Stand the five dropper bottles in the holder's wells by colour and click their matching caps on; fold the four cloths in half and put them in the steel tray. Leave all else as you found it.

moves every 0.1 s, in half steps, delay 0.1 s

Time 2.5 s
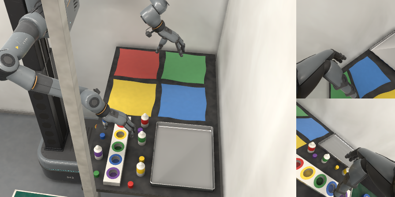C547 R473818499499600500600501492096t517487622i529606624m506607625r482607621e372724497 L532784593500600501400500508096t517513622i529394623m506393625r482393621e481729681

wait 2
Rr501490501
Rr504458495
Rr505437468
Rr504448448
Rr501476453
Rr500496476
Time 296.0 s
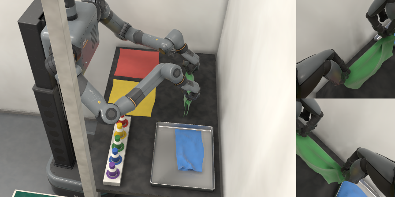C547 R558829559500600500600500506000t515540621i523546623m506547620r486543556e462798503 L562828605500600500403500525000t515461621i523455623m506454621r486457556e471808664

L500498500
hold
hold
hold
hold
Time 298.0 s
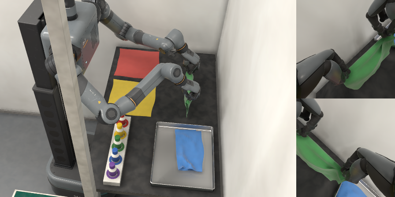C547 R558828558500600500600500506000t515540621i523546623m506547620r486543556e462798503 L562828604500600500403500525000t515461621i523455623m506454621r486457556e471808664

hold
hold
R501498493 L502498494
R504498485500498497500 L503498487500500497500
R506496477499498494500 L505496478498500496500
R505494471499500494500 L505496471499500494500
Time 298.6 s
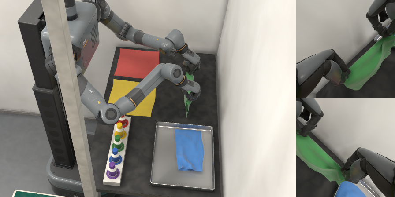C547 R559828556501600500600499507000t515540621i523546623m506547620r486543556e461798501 L563828603502600500403502525000t515461621i523455623m506454621r486457556e472808662

R509494463499500494500 L509494463501500493500
R512494456499500492500 L511492458499500492500
R513492449500500490500 L513490449499500489500
R513492442499500489500 L513492442500500490500
R514490437499500489500 L514490437499500489500
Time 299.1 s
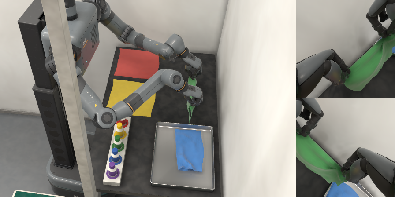C547 R562826545509600500599491507000t515540621i523546623m506547620r486543556e457798495 L566826591509600499404509525000t515461621i523455623m506454621r486457556e476808655

R514492437499500489500 L514490437499500489500
R516490438500500487500e482490468 L513492439500500487500e518494468
R515492440500500487500 L515492440498500486500
R513494439499500489500 L515494440497500488500
R514498437499500489500 L513496439499500489500
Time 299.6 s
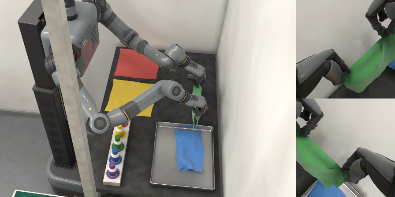C547 R566824527520598499598480507000t515540621i523546623m506547620r486543556e452796487 L570823573520598498405520525000t515461621i523455623m506454621r486457556e480807644

R514500437499500489500 L513498436499500489500
R514500437500500490500 L513500436499500489500
R514500437500500490500 L511502438499500489500
R513500436499500489500 L511500438499500489500e517486462
R511502438499500489500 L511500438499500489500e528476471
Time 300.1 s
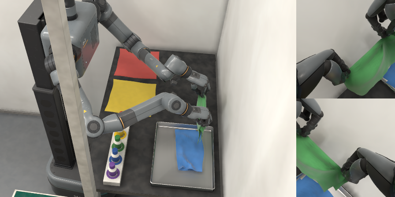C547 R570824510530595498595470507000t515540621i523546623m506547620r486543556e447794481 L574823556530595498408530525000t515461621i523455623m506454621r486457556e484804632

R513502439499500489500 L511502438499500489500e536466477
R514500437499500489500 L513502439499500489500e537460476
R514500437500500490500 L513502439497500490500e535460469
R511502438500500490500 L511500438497500490500e522468456
R511502438499500489500 L513500439499500489500e510476446
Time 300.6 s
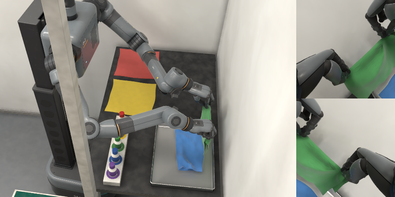C547 R574824492539592498592461507000t515540621i523546623m506547620r486543556e444792477 L578824538540592497411539524000t515461621i523455623m506454621r486457556e493795623

R513508439499500489500 L512506440499500489500
R514514444499500489500 L511516445500500490500
R510534465 L509536463
R505554484 L505554484
R488558498 L487558497
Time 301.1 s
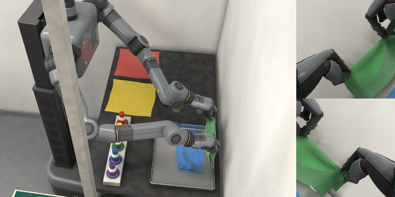C547 R577830478547588497588454508000t515540621i523546623m506547620r486543556e445792478 L581829525547588497414546524000t515461621i523455623m506454621r486457556e491791609

R469552503 L469552503498500499500
R456546504 L455546505
R452542503 L451542504
R451544504 L452544503500500503500
R455544502500500503500 L455544502
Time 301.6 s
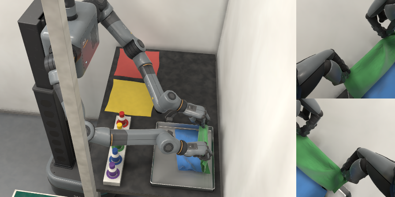C547 R569842479547588497588454508000t515540621i523546623m506547620r486543556e438798480 L573842525547588497415547523000t515461621i523455623m506454621r486457556e487796611

R459544503 L458542505500500503500e486518514
R462540503500500503500 L461540504500500503500
R465538503500500503500 L466538504499500504500
R470534502500500503500 L470534502
R476532501500500503500 L474530500500500503500
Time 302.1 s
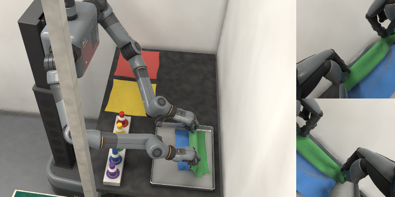C547 R557855480545589497589456508000t515540621i523546623m506547620r486543556e427804482 L561854526544589496413544523000t515461621i523455623m506454621r486457556e482803614

R480528502500500503500 L479528501
R483522502 L483522502500500503500
R486516502500500503500 L488518503
R490512500 L489514501
R493508499 L494510501
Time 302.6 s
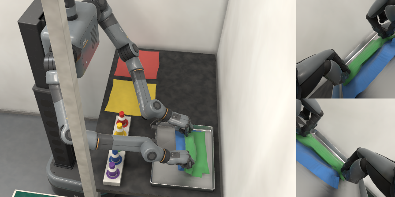C547 R552861480542590497590458508000t515540621i523546623m506547620r486543556e424805483 L556861527543590497413542524000t515461621i523455623m506454621r486457556e479804614

L497504500
R500502500
hold
hold
R500498500
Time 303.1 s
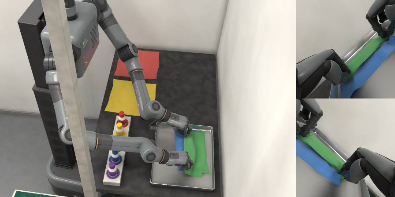C547 R551862480542591497590458508000t515540621i523546623m506547620r486543556e424806483 L555862526543590497413542524000t515461621i523455623m506454621r486457556e479805614

hold
R494498501 L496500502
R490500503 L492500501
R486500502 L487498500502500501500
R484500500 L486498502
R486500502 L485500503
R485500503 L486500502
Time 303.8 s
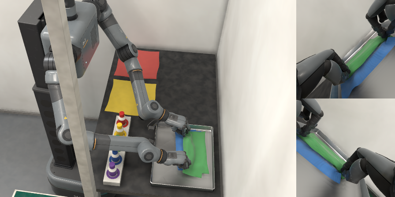C547 R548862481542590497590458508000t515540621i523546623m506547620r486543556e420806483 L552861527542591497412542524000t515461621i523455623m506454621r486457556e478806616

R485500503500502500500 L486500502
R487498500 L486500502499500502500
R489500501 L489500501
R492500501 L493498499
L497500500
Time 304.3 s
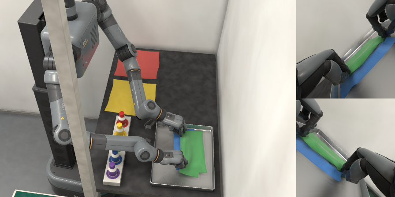C547 R545862481542591497590458507000t515540621i523546623m506547620r486543556e417807484 L549861527542591497412541524000t515461621i523455623m506454621r486457556e477807617

hold
hold
hold
Rt504515494i499490495m500498499r500500501 L497500500t504485494i499507496m500502498r500500501
R497498500t503503499i500505501m500508502r500499505 L497498500t503496499i500496500m500492502r500502504
Rt502490502i502517501m500514503 L497498500t502510502i502482502m500484503r500501505
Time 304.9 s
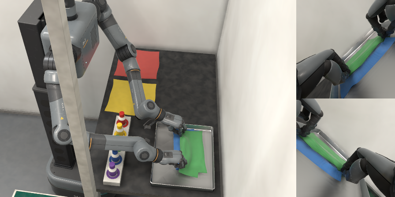C547 R544862481542591497590458507000t515540621i524548624m506548621r487542558e416807484 L548861527542591497412541524000t515460621i524452624m506451621r487458557e477807617

R497498500t501485503i502521501m500519504r500497507 L497498500501500498500t501516503i502481501m500480503r500503507
Rm500516503r500498507 Lr500502507
R497500500r500499505 L497500500i501491500r500501505
R497498500499500502500 L497500500m500497501
L497498500
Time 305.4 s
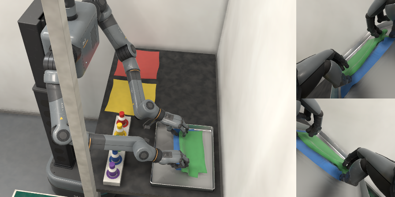C547 R543862481542591497591458507027t516525624i525569625m506569625r487540566e416807484 L547861527542591497412542524027t516475623i525432625m506432624r487460566e476808618

hold
hold
hold
R497494500502500501500 L497494500
R496486502 L497486500500500503500
R493478502501498506500 L496478502501500506500
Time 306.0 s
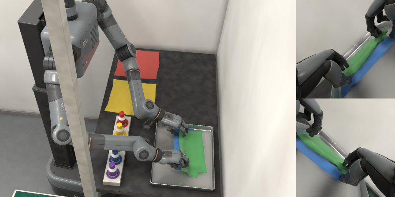C547 R543861481541591497591459507027t516525624i525569625m506569625r487540566e415806483 L547860527542591497412541524028t516476624i525431625m506431625r487460566e476808618

R493472502501498508500 L495470503499500507500e508498512
R499462504501500511500 L499462504501500511500
R507456508502500514500 L505456507500500516500
R514452511502500517500 L514454511501500518500
R516450512502500520500e538450462 L518452512502500520500
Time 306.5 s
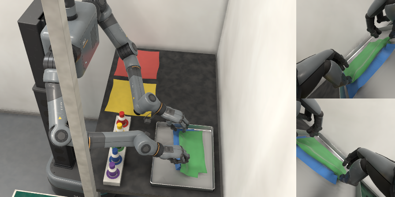C547 R543851482532595498595468507027t516525624i525569625m506569625r487540566e418798474 L547851528532595498408531524028t516476624i525431625m506431625r487460566e479807621

R517452511501500521500 L517452511502500520500
R517456511501500518500 L517456511502500517500
R513462510500500516500 L515462510502500514500e527480504
R511466509502500514500 L511468509500500513500e537474509
R509472507501500511500 L509474507501500511500e532476508
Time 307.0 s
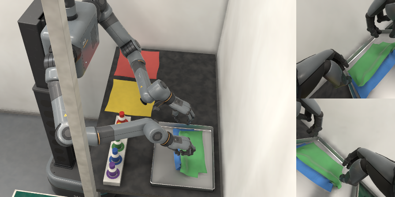C547 R546840485515599499599485506027t516525624i525569625m506569625r487540566e428788468 L551839531516599499404516525028t516476624i525431625m506431625r487460566e485802622

R508478506501500508500 L509478505501500508500e523480503
R506484502501500506500 L506484505499500507500e517482504
R504488501499500504500 L503488502501500506500e515484504
R502494501500500503500 Le509492502
hold
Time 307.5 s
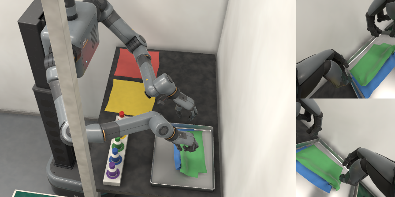C547 R548835487509600500599491506027t516525624i525569625m506569625r487540566e432785467 L552834532509600500404509525028t516476624i525431625m506431625r487460566e490798623

hold
hold
R502506497500500497500
R507510495501500496500
R512516492501498493500
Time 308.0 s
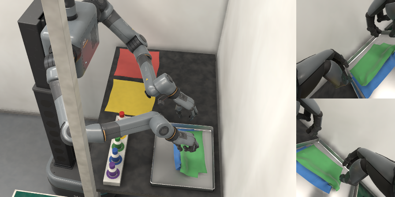C547 R549836486510600500599490506027t516525624i525569625m506569625r487540566e432785467 L552834533509600500403509525028t516476624i525431625m506431625r487460566e490798623

R516522487500498490500
R519530482502498488500
R523534477501498486500
R526536477501500483500
R527538476501500483500
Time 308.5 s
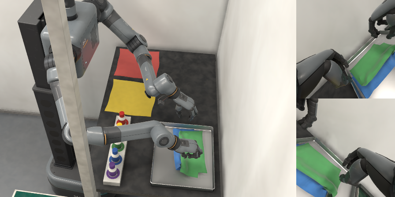C547 R554843481521598502598479508027t516525624i525569625m506569625r487540566e432789470 L552835532509600500403509525028t516476624i525431625m506431625r487460566e490798623

R527538476502498484500
R527538476502498484500
R525538479501498483500
R521538483501498486500
R516536487500500490500
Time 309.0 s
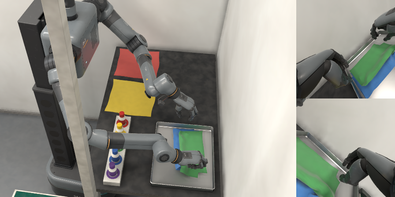C547 R563855475536593504593464509027t516525624i525569625m506569625r487540566e438793475 L552835532509600500403509525028t516476624i525431625m506431625r487460566e490798623

R509532492501500493500
R504530498
R504522498500500497500
R501516498
R501512498
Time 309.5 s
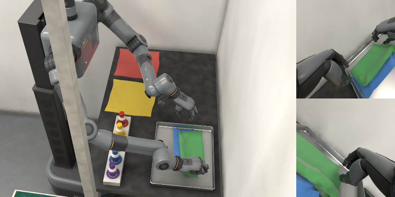C547 R564862473540592504591460509027t516525624i525569625m506569625r487540566e442793477 L552835532509600500403509525028t516476624i525431625m506431625r487460566e490798623

hold
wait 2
R499500502
R499502502
R500504500
R500504500
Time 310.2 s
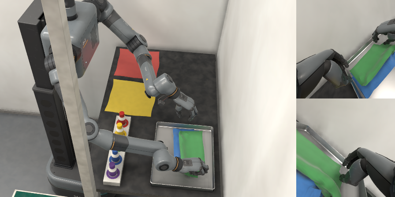C547 R564863473540592504591460509027t516525624i525569625m506569625r487540566e443793478 L552835532509600500403509525028t516476624i525431625m506431625r487460566e490798623

R500504500
R500504500
R500504500
Rt501499500
R500506500
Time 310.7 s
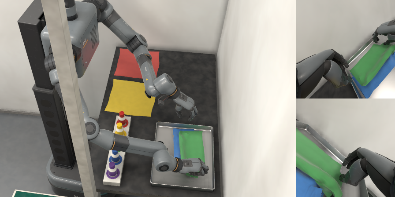C547 R565864473540592504591460509027t516526624i525569625m506569625r487540566e443793478 L552834533509600500403509525028t516476624i525431625m506431625r487460566e490798623

R500500500
hold
Rt500498500
Rt500498500
hold
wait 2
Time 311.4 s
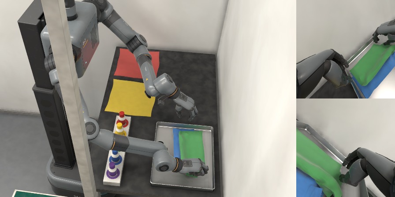C547 R565864473540592504591460509028t517525623i525569625m506569625r487540566e443793478 L552835532509600500403509525028t516476624i525431625m506431625r487460566e490798623

hold
R502502501
R506502499
R510500500t499498500
R514500501
R517500504
R517498504
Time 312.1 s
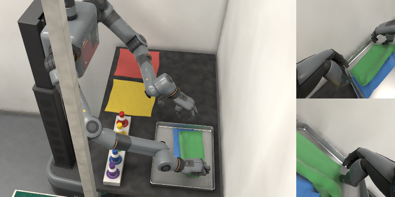C547 R567864474540592504591460509029t516524623i525569625m506569625r487540566e447791479 L552835532509600500403509525028t516476624i525431625m506431625r487460566e490798623

R517496504
R518496507500500497500t500500501
R517498508
R517498511t501502500
R515500510
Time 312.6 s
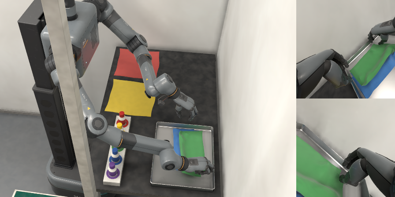C547 R572863475541591504591459509029t516523624i525569625m506569625r487540566e452790481 L552835532509600500403509525028t516476624i525431625m506431625r487460566e490798623

R514502508
R512500507
R509500505
R506502502
R503502502
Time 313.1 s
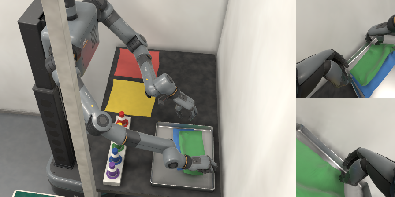C547 R575863477541591504591459509027t517525624i525569625m506567624r487540566e456789483 L552834533509600500403509525028t516476624i525431625m506431625r487460566e490798623

hold
hold
R502498501m500503501 L500498500
R500488500e499488502 L500486500e500486500
R500472500m500504502e502468501 L502470501e500468500
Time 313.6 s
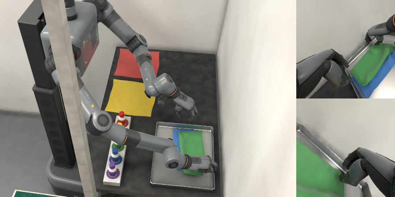C547 R575862477541591504591459509027t517525624i525569625m506568624r487540566e456788483 L552833532509600500403509525028t516476624i525431625m506431625r487460566e490797623

R500454503m500503501e498460499 L500456500e500458500
R498446503m500499500e490464497 L499448502e501456498
R497450500e492464497 L499448502e501456498
R498456499e498460499 L500456500e500458500
R500460500e500458500 L501462498e500458500
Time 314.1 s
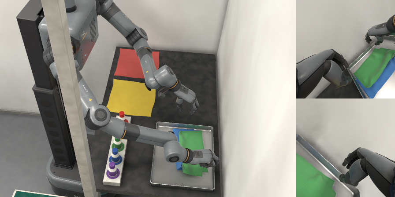C547 R575849477541591504591459509027t517525624i525569625m506569625r487540566e455777483 L552820533509600500403509525028t516476624i525431625m506431625r487460566e490785623

R500468500e506456502 L500468500e498460499
R502482501e512464504 L500482500e497472500
Re508484503
hold
hold
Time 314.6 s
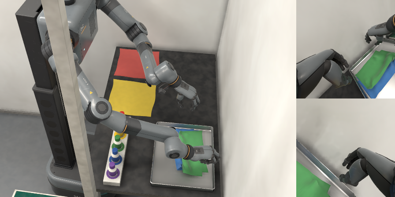C547 R575845477541591504591459509027t517525624i525569625m506569625r487540566e456770484 L552816533509600500403509525028t516476624i525431625m506431625r487460566e490779623

R498500499
hold
R499504502 L499504502
R500518500e503516500 L499518502e500518500
R500528500e498532499 L500530500e500532500
